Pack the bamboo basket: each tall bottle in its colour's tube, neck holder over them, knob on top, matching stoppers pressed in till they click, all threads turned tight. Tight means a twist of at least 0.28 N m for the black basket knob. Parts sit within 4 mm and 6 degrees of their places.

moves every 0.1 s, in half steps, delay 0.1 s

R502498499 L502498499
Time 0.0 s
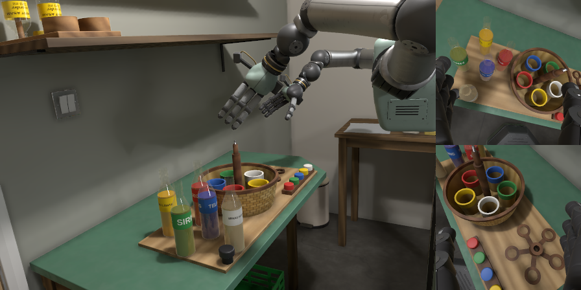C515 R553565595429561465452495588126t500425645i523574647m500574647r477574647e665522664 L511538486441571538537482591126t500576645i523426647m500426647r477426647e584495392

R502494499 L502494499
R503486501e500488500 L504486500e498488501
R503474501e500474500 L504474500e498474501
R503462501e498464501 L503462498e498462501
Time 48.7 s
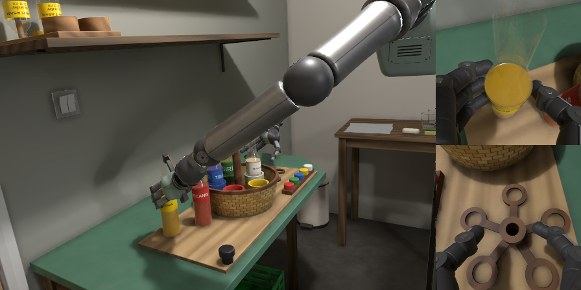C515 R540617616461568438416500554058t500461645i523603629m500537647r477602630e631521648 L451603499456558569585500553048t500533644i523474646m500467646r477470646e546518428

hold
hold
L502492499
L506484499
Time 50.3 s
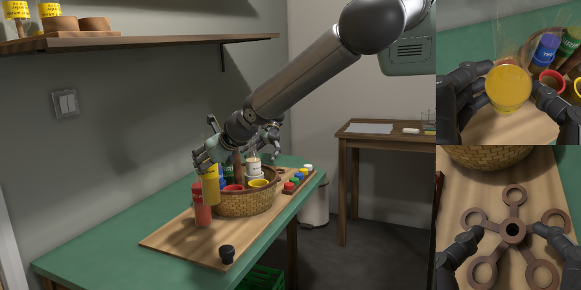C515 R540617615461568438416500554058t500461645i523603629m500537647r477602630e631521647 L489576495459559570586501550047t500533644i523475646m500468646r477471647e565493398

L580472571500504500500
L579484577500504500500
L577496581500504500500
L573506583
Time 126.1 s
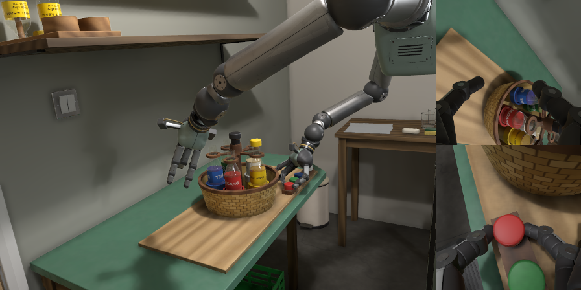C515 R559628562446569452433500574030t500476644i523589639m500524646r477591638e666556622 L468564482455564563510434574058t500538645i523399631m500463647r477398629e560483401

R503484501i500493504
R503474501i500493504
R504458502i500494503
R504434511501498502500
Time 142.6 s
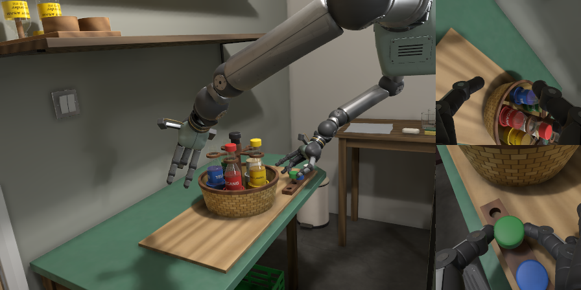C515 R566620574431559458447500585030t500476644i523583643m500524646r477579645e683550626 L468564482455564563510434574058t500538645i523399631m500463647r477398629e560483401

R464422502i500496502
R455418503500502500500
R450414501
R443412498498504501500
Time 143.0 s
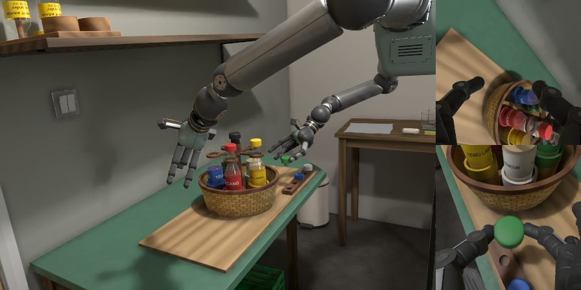C515 R557604574431559458448500585030t500476644i523579645m500524646r477579645e678548630 L468564482455564563510434574058t500538645i523399631m500463647r477398629e560483401

R437412499
R434418497500504500500
R426418496
R420428493500504500500e401496497
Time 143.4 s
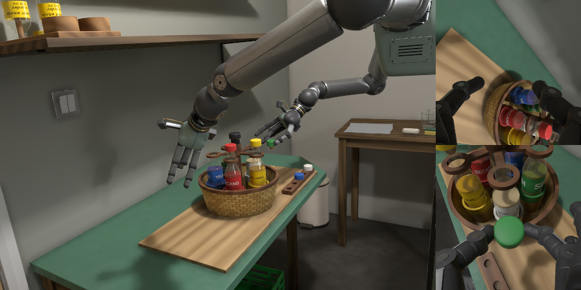C515 R544585574430559460450500587030t500476644i523578645m500524646r477579645e665549632 L468564482455564563510434574058t500538645i523399631m500463647r477398629e560483401

R413436490500504500500e395492489
R407450487e393492479
R402460483500502500500e393490471
R411476482
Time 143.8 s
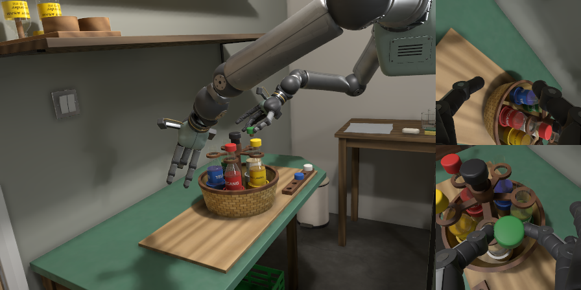C515 R524571572429559461452500588030t500476644i523578645m500524646r477579645e643548629 L468564482455564563510434574058t500538645i523399631m500463647r477398629e560483401

R420482481501502502500
R439494487501502502500
R456500491500502500500
R479502496
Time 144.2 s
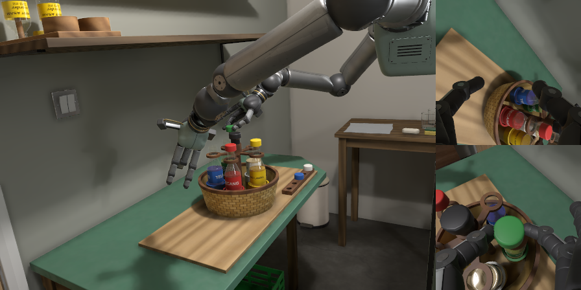C515 R506568568428559463453500589030t500476644i523578645m500524646r477579645e626545623 L468564482455564563510434574058t500538645i523399631m500463647r477398629e560483401

hold
R503498501
hold
R503500501
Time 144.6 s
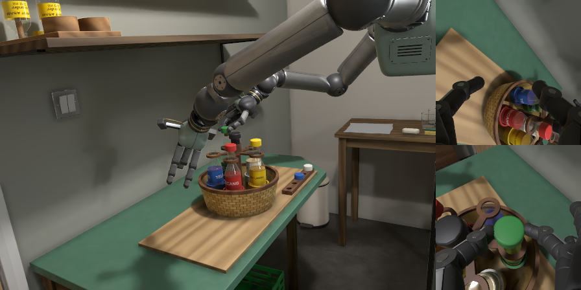C515 R503569567428559463454500589030t500476644i523578645m500524646r477579645e623545621 L468564482455564563510434574058t500538645i523399631m500463647r477398629e560483401

R501510502
R501520502
R501522502
R503522501
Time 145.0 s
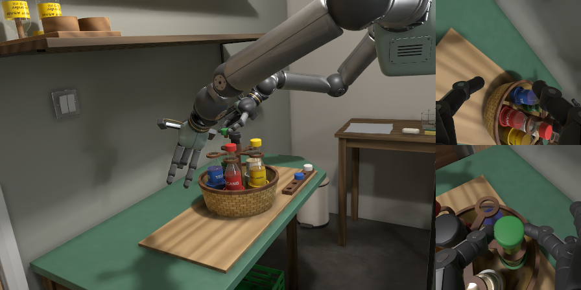C515 R502571567428559463454500589030t500476644i523578645m500524646r477579645e624546621 L468564482455564563510434574058t500538645i523399631m500463647r477398629e560483401

R505520501
R504520502
R501520502
R503526501
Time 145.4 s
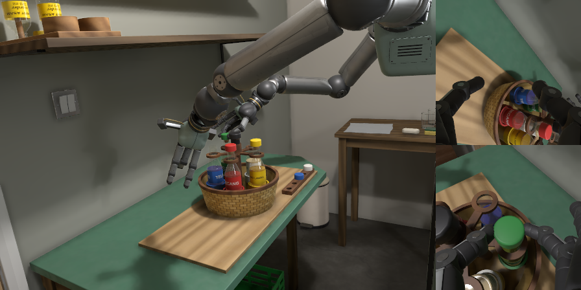C515 R502575567428559463454500589030t500476644i523578645m500524646r477579645e625547620 L468564482455564563510434574058t500538645i523399631m500463647r477398629e560483401

R505534501
R504540502
R504540502
hold
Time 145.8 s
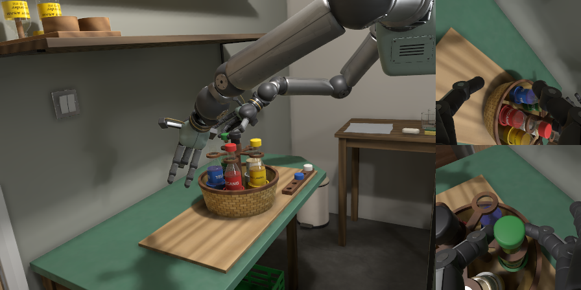C515 R502575567427557463454499589029t500477644i523578645m500524646r477579645e625547619 L469563482455564563510434574058t500538645i523399631m500463647r477398629e560483401

hold
hold
R505524504e499498503
R504512502e496494505
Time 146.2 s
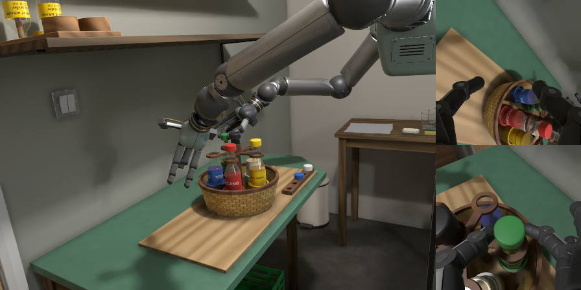C515 R502576567427557462454499589029t500477643i523578645m500524646r477579645e625548619 L469564482455564563510434574058t500538645i523399631m500463647r477398629e559483401

R502500503
R503490501
R503488501
hold
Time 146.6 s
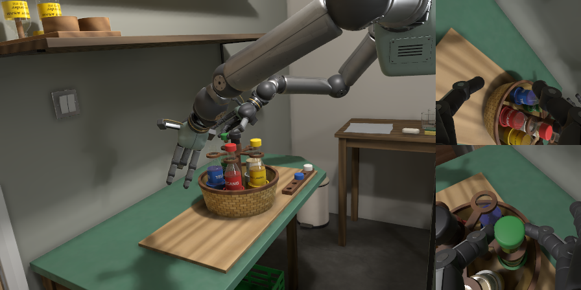C515 R502575567428559463454500589029t500477644i523578645m500524646r477579645e624546620 L468564482456564563510434574058t500538645i523399631m500463647r477398629e560483401

hold
hold
hold
hold
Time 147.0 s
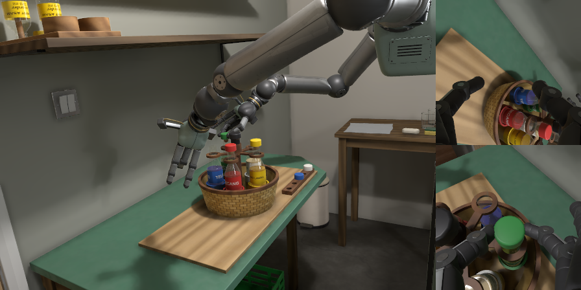C515 R502574567428559463454500589029t500477644i523578645m500524646r477579645e624546620 L468564482455564563510434574058t500538645i523399631m500463647r477398629e560483401

R504500502t500524490m500463482
R504502500t500508497m500486496
Rt500499500m500500501
Rm500500499
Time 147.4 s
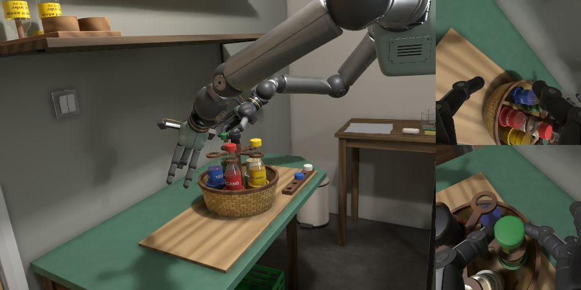C515 R502575567428559463454500589030t500476644i523578645m500525646r477579645e624546620 L468564482455564563510434574058t500538645i523399631m500463647r477398629e560483401

Rm500500499
R504498502t500499500
Rt500497500m500501500
Rt500492500i500508496m500506500r500508496
